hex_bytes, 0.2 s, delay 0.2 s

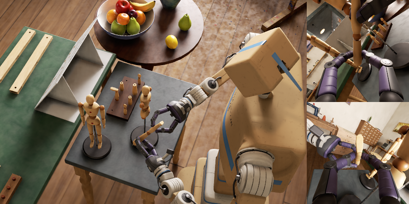R 57 1507 924, -72 -5 -69, -61 -43 67, 11, tips 0 -13 146, 0 14 146. L -1 1556 893, -50 2 87, 58 75 32, 14, tips 0 14 146, 0 -16 146. Base. Camera 2464, 2 82 57, 100 -3 0

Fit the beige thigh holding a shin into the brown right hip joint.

800800800800800800E018007A8810800867816800800800800800800FFF800800800800800800800800800
